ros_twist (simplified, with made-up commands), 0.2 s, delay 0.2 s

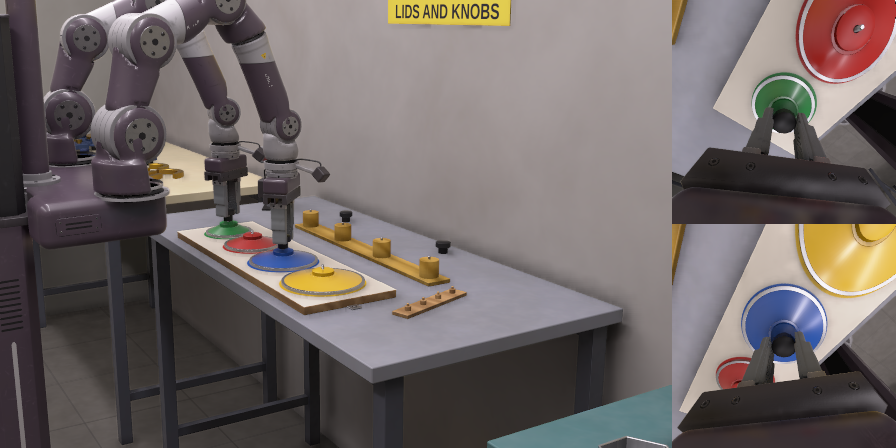R 377 -159 71, 0 1 -100, -72 -69 -1, 31. L 386 119 70, 0 0 -100, -91 -42 0, 31. Base. Camera -442 -1678 512, 51 83 -24, 85 -53 -1

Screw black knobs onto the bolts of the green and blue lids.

right_twist: {linear: {x: -0.001, y: 0.000, z: -0.005}, angular: {x: 0.00, y: -0.02, z: -2.05}}
right_gripper: {position: 0.021}
left_twist: {linear: {x: -0.004, y: 0.002, z: -0.003}, angular: {x: 0.04, y: -0.02, z: -2.07}}
left_gripper: {position: 0.021}
cmd_vel: {linear: {x: 0.000, y: 0.000}, angular: {z: 0.00}}
